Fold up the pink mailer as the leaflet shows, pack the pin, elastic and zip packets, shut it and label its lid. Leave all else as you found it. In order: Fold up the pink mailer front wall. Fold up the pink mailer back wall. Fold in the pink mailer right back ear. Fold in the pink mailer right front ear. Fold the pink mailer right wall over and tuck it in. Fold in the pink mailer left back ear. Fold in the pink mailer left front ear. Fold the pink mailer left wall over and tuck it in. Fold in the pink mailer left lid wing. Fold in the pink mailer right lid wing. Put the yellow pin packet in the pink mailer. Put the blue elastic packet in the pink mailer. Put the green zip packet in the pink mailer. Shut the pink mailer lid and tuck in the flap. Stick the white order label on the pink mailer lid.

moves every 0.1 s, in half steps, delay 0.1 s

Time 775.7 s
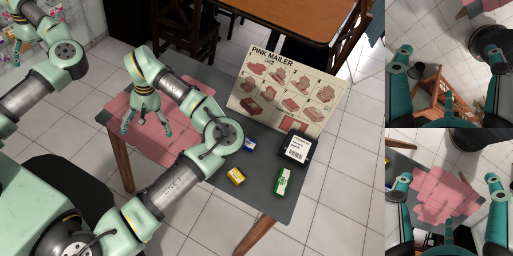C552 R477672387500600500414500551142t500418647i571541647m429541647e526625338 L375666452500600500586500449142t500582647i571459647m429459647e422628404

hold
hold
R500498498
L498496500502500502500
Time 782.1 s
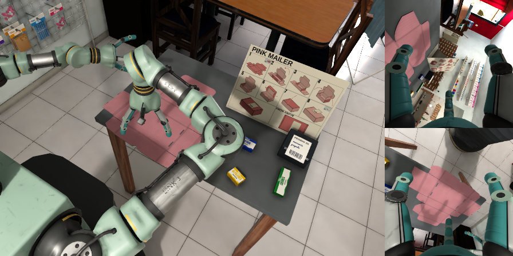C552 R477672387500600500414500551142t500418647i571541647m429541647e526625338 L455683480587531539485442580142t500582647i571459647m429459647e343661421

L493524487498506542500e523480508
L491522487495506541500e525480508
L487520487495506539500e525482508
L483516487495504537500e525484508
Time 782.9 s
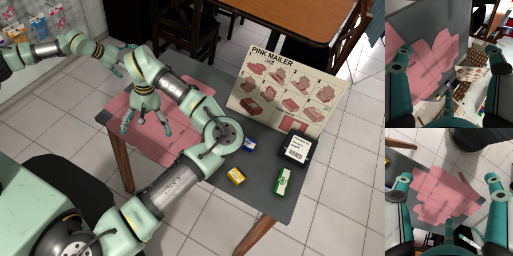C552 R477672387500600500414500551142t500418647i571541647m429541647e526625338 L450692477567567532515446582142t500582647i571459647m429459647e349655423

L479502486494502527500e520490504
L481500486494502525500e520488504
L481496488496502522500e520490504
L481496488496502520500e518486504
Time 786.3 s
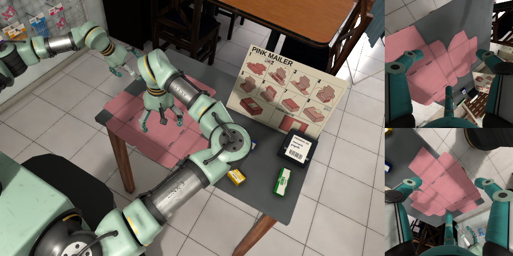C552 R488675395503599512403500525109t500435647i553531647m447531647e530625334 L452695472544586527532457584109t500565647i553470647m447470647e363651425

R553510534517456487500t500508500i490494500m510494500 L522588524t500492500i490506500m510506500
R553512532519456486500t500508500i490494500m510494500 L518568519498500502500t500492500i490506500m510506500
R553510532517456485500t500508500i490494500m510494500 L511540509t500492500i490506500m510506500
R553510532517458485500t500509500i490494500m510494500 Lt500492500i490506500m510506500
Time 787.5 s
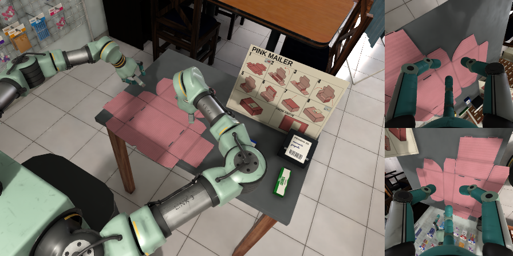C552 R516682413510589544418532453053t500464647i530517647m470517647e539634323 L457713478542587525533459585042t500534645i523487644m477487644e373660424

R552574542507468485500i501501500m499501500 Li508495502m492495502
R546594544501476492500
R538608545496486498500
R528612544492494503500
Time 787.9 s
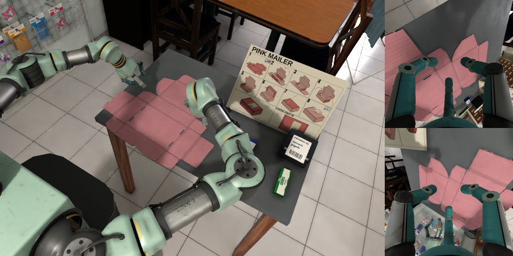C552 R525695421509587548430540440055t500464647i531518647m469518647e539644325 L457713478542587525533459585054t500535646i530483646m470483646e373660424

R521598536492498505500
R514578527492500505500
R509544515496500502500
R502520504
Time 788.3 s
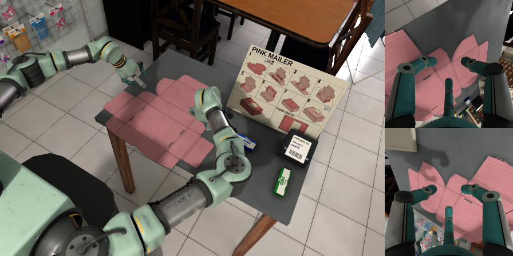C552 R529711427506590544430535437055t500464647i531518647m469518647e535651331 L457713478542587525533459585055t500536646i531482646m469482646e373660424

hold
hold
hold
hold
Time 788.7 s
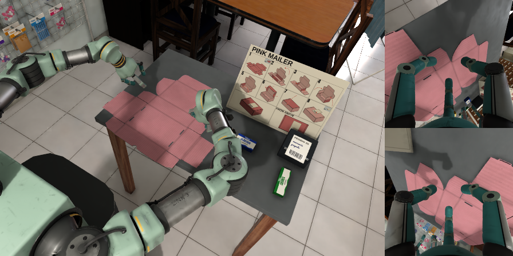C552 R529713428506590543430535437055t500464647i531518647m469518647e534652332 L457713478542587525533459585055t500536646i531482646m469482646e373660424

hold
hold
R498494496
hold
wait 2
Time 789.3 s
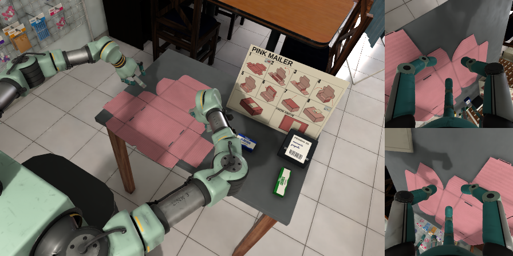C552 R529713427506590543430535437055t500464647i531518647m469518647e534652332 L457713478542587525533459585055t500536646i531482646m469482646e373660424

hold
R500512500 L500518500
R502528502 L500542502
R502554504 L500568502
R504568506 L502578500
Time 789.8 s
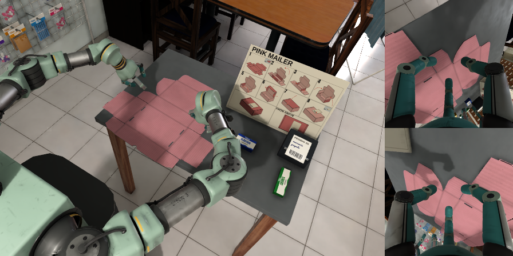C552 R529716428505590543430535437055t500464647i531518647m469518647e534653332 L457717478542587525533459585055t500536646i531482646m469482646e374661423

R500568502500498500500 L499568494502498498500
R498556500 L501550488
R490538495 L500528478
R485524493 L500514474
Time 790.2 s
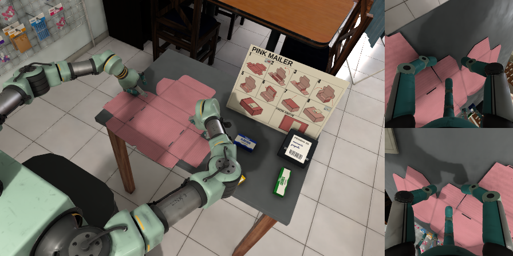C552 R530727429505590543431534437055t500464647i531518647m469518647e531660333 L458729478543587526532459585055t500536646i531482646m469482646e375668422

R481514492
R481506492 L499502486
R487502487 L499500486496500502500
R492502481500498500500 L498500478492498505500i501497501
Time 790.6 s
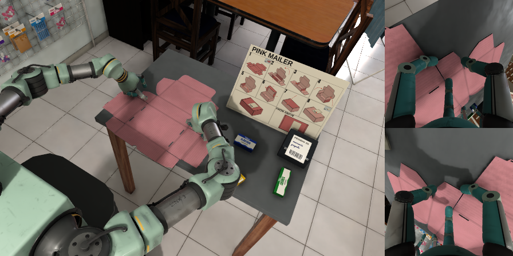C552 R527730428505590543431535437054t500464647i530516646m469518647e531662333 L458730475543587526532458585054t500536646i530485646m469482646e373670421

R498500472 L497500468491498507500i501495501
R501500466500496500500i502503501 L498500458489496507500i502495501
R503500462500494500500 L496500448i502494501
R502500458500494500500i503504501 L495500442494494503500
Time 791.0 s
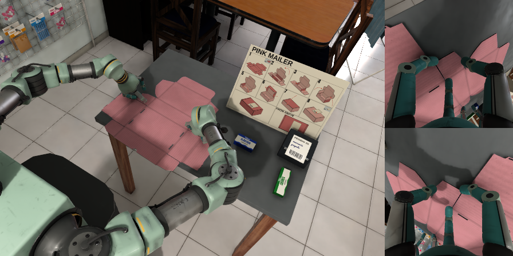C552 R527730423505590544432535435053t500464647i529516646m469518647e534662329 L457730469539589522532464588054t500536646i530485646m469482646e373669422

R502500456500494500500 L493500438498494502500i502493501
R502500456500494500500i504504501 L493500438498494500500i502493502
R502500458500494502500i504505501 L493500440500494500500
R501500460500494502500 L493500444500494500500
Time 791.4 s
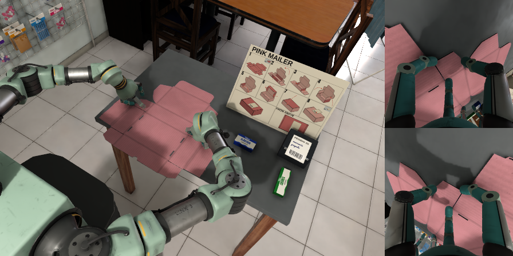C552 R527730417503590544434535433054t500464647i529516646m469518647e537662324 L456730461538590523530465589054t500536646i530483646m469482646e369669422

R501500466i505505501 L494502452
R502500472500496500500 L495502460498496500500i503494501
R500500482 L496502474i503493501
Ri505505502
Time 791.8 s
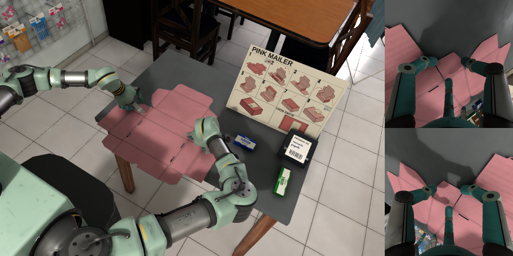C552 R527730412502590544436535432054t500464647i529517646m469518647e540662319 L456730454537590524528465589054t500536646i530483647m469482646e366669422

hold
Ri506505502 Li504493501
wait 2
R504490498t500508500i495497501m508496500 L496492502t500506500i511490501m495497500
R508478499t500512500i491494501m511494500 L495478506i512489501
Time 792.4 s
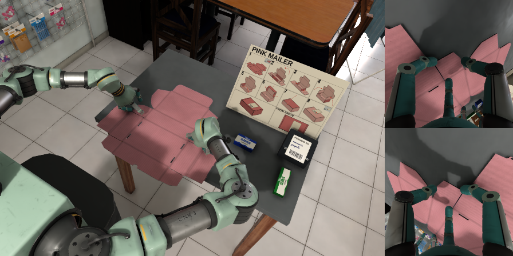C552 R528730411502590544436535431052t500466647i529517647m470517647e541662318 L455730453537590524528465590057t500537646i530481646m468482646e365669422

R510454499t500512500i490494500m511494500 L493454513498496498500i512490501
R504432500500500502500t500512500i488493499m511493500 L493436513494492495500i509494500
R479428490499500506500t500512500i488493499m511493500 L493438515487486487500i500502499
R452436478495498510500t500505500i496498499m504497499 L493456513478480480500i496506499
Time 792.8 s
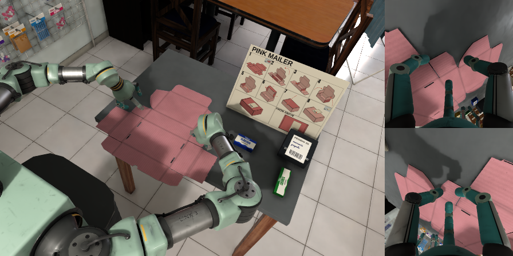C552 R529723411501590544436534431024t500480647i518510647m482510647e542659317 L455723455538590523525467591072t500541646i542472647m465479646e365666422

R425458466491498515500t500508496i489494495m511494494 L495478512472476476500i495506499
R406476460490496519500t500503500i497498500m504498500 L497490510470474474500i496504500
R396490455488496521500t500503501m502499501e498498504 L497496510468472475500
R392494453488496523500t500500502e498500504 L499498510468472477500
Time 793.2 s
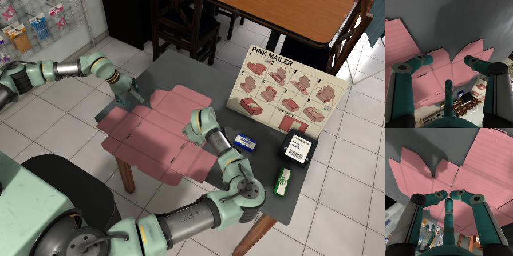C552 R516716406493592540434525429006t500488646i510506645m491505645e543654316 L454719457547587514508480598067t500541646i537478646m464479646e362667422

R391496451488498523500t500509495i488493493m512493493 L501498508466474477500
R391496451488498523500t500501500i499499500m501500500 L503498506466474477500
R391496451488496523500 L502498504466474479500
R392496453490496523500m497502502 L504496504464474479500
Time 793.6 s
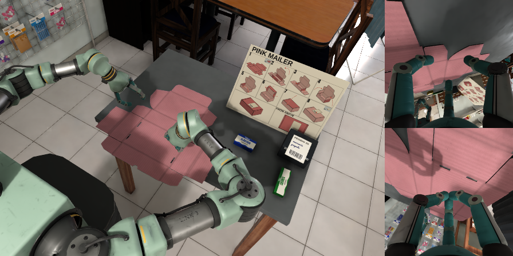C552 R495716397478592532433510426003t500490646i508504646m492505646e542656317 L455719459558582505489502599067t500541646i536479646m464479646e360673420

R392496453490496523500i501501501 L506496503462476481500
R394502453490498521500 L506494505462476481500
R400524456489498517500 L508494503462476481500
R411546463493498513500 L508492503462478481500
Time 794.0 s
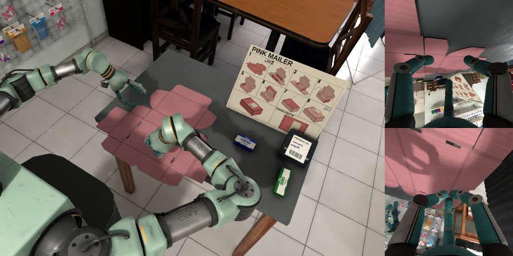C552 R477717390467591527434498425005t500489647i509505647m491505646e541660319 L456718460566575496476526594067t500541646i536479646m464479646e361676419

R432558474 L510492503460478483500
R452554482 L510490503458480483500
R475536490500500502500 L510488505458480483500
L510486505459480485500
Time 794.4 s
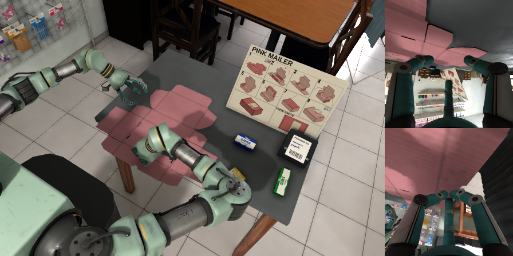C552 R468725387464590525434495425005t500489647i509505647m491506646e538666321 L458717460573567489470547583067t500541646i536479646m464479646e362678419

R496504496 L512484505459482485500
L513484507457482488500
L513484507457484486500
L513486509457484488500
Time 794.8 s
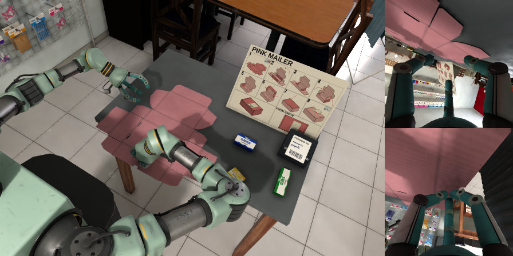C552 R467727386464590525434494425005t500489647i509505647m491506646e537668321 L460715462580557481466568565067t500541646i536479646m464479646e367680418

R500496498 L513498507457486486500
L515512507459488485500
L514528503463490487500
L514534499469492489500
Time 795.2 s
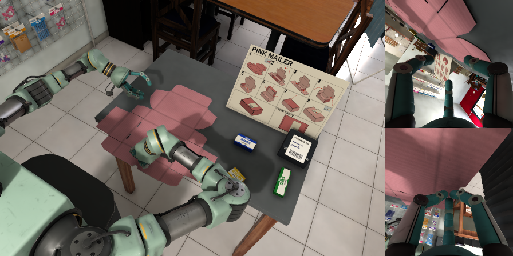C552 R467727386464590525434494425005t500489647i509505647m491506646e537668321 L463716463586545475468585543067t500541646i536479646m464479646e374680418

L510526495481494492500
L503514492
L497502492498498498500
hold
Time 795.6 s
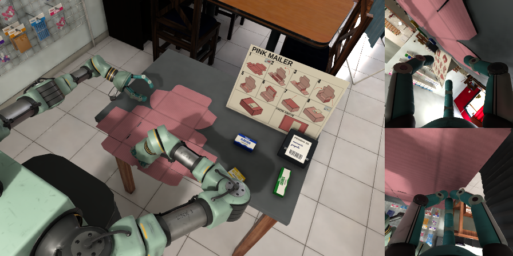C552 R467727386464590525434494425005t500489647i509505647m491506646e537668321 L465720464588538473471590532067t500541646i536479646m464479646e385679417

hold
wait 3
R500498498
R500500498
hold
